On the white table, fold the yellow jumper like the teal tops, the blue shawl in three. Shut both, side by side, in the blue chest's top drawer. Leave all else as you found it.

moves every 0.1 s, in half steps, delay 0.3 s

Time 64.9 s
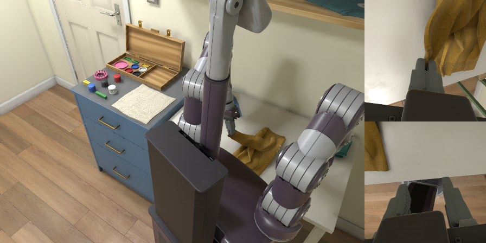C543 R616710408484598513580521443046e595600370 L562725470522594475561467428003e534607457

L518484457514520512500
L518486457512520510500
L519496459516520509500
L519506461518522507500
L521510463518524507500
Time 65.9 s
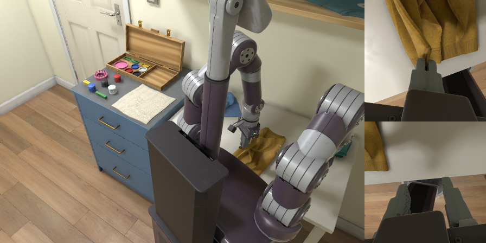C543 R617710408484598513580521443046e595600370 L572723448500600503529503404003e548602435

L510534479514516502500
L510532479514516502500
L508532478514516502500
L507530480514516502500
L505516488508510499500
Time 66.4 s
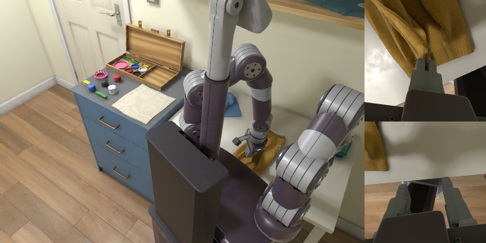C543 R617710408484598513580521443046e595600369 L576730440498598518512518402003e553610426

hold
hold
hold
hold
L498500499
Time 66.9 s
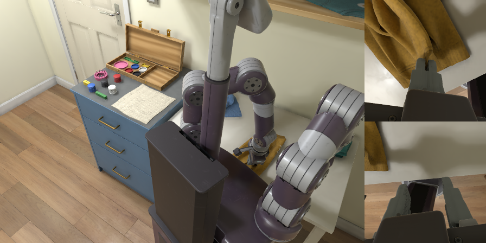C543 R617710408483598513580521443046e595600370 L578735437499597526503526403003e554615422

hold
hold
L500508497503504500500
L500516494507506501500
L500518494508506499500
L500518494508506499500
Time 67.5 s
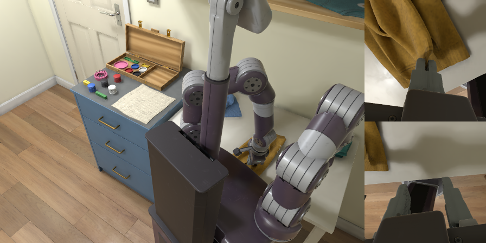C543 R616710408483598513580521443046e595600369 L578736437500596527502527404003e554615422

L501518493508506499500
L500516494506506500510
L500510497503504500507
hold
L498498499500500500497
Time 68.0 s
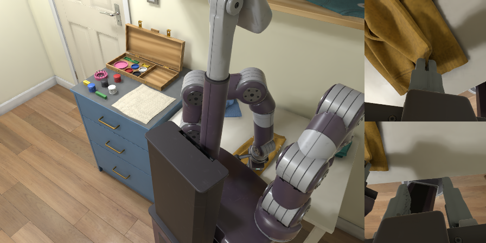C543 R617710408483598513580521443046e595600369 L578742435501594534497534406011e555622418

hold
hold
L498500499500500500511
hold
hold
L499498502
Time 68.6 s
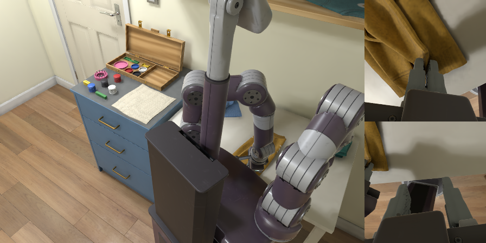C543 R617710408483598513580521443046e595600369 L578742435501594534496534406007e555622418

L499496502
L500484494494496498500
L499470489488490498504
L499464489487488500500
L499468492486490501500
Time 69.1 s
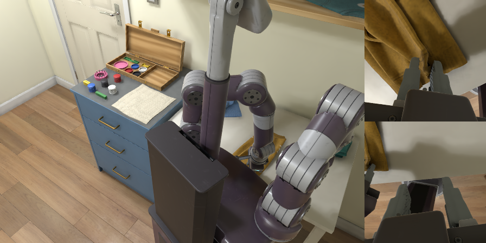C543 R617710408483598513580521443046e595600370 L578741434501595533497533406018e555621418

L500480494492494501500
hold
hold
hold
hold
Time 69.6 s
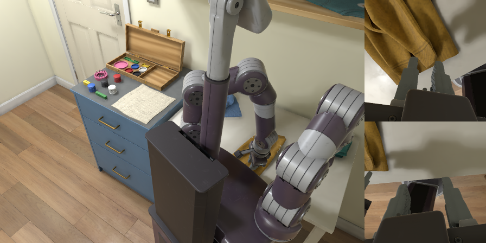C543 R617710408483598513580521443046e595600370 L578734433499597524504524403022e554614420

hold
hold
hold
L497500500
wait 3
L490480512491490498503
L481462526483478496505
L477456530480474496500
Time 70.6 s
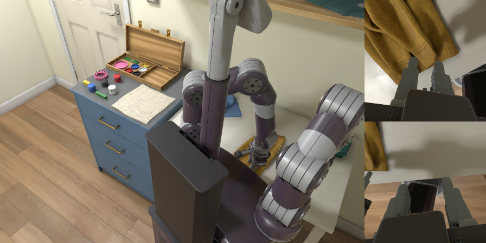C543 R617710408483598513580521443046e595600369 L578735433499597524504524403022e554614420

L477456530478474498503
L478456529478474498500
L479456532480474496505
L470456548484474494500
L462458564488476495506
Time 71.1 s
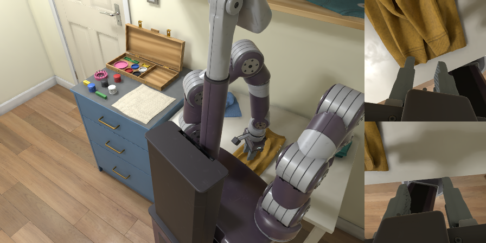C543 R617710408483598513580521443046e595600369 L573723440499600506527506404030e548601431

L459458570488476495500
L459456570490476497505
L459458570491478495500
L462462567493480496500
L475476542496486499500
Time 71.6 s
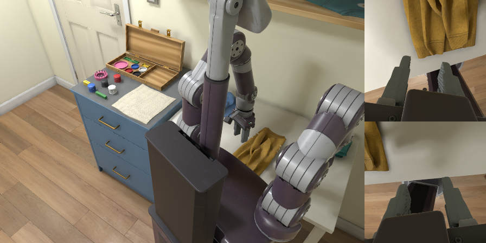C543 R616710408483598513580521443046e595600369 L564711457505600492548491413046e533595439

L491492514
L499498502
hold
B500501501
B501506511
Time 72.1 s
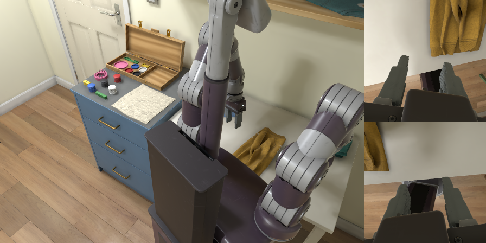C543 R616710408483598513580521443046e595600369 L560706467508599488556486418046e529594441

B501515528
B501524543
B501527548
B502523542
B501514527
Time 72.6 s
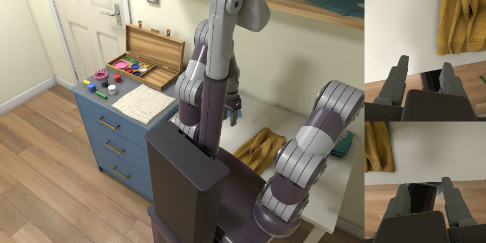C543 R611710418482598512584521449046e592600379 L550706473508599490562487423046e520594445

hold
hold
hold
hold
hold
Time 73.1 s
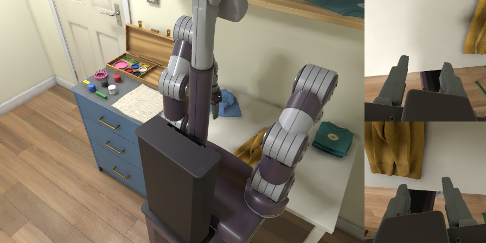C543 R603710431482598510588521457046e587600389 L537706479510599490569486429046e511594449

hold
hold
hold
R509502511503488497500 L522502505503514497500
R518504521506478495500 L543506510505530496500
